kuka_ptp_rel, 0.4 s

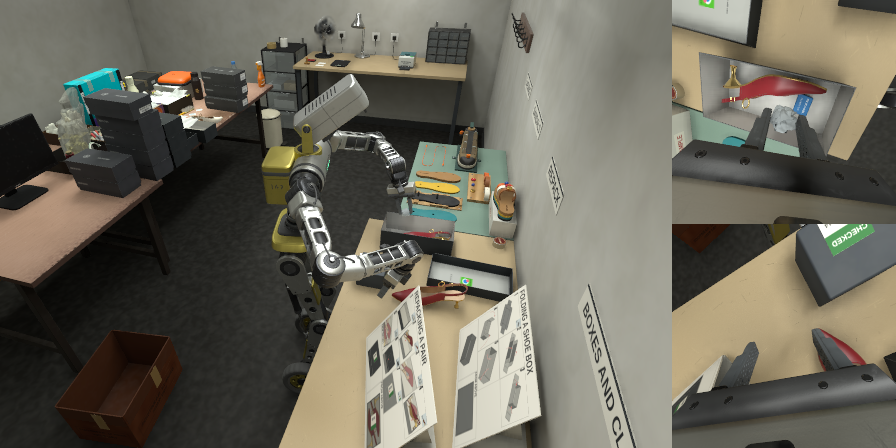R joints 51 66 -64 102 -89 93 -119, 345 -309 110, -32 16 -93, 46 89 0, 75. L joints 68 37 -76 115 -117 87 -27, 424 86 170, 24 -12 -96, -94 20 -26, 35. Torso joints 470. Base. Camera 273 -1342 1141, -8 80 -59, 100 9 -1

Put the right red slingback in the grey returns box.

R: PTP_REL {A1 -0.06, A2 0.12, A3 0.01, A4 0.05, A5 0.03, A6 -0.05, A7 -0.07}
L: PTP_REL {A1 0.01, A2 -0.02, A3 -0.01, A4 -0.06, A5 0.00, A6 -0.01, A7 -0.03}
L: GRIP(32.2)
SET_base({forward 0.0, left 0.0, turn_left 11.39})
